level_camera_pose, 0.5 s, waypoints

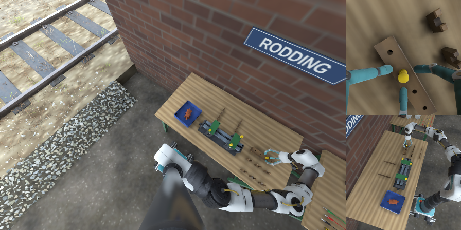R 814 1070 19, -6 100 1, -99 -6 13, 45, tips 0 -29 199, 25 14 199, -25 14 199. Base. Camera 1120, -1 93 36, 100 1 0
R703768255494600501401494513045t500500500i500500500m500500500 B500500500

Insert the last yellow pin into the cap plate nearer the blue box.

R703768255494600501401494513033t500513500i491495500m509495500
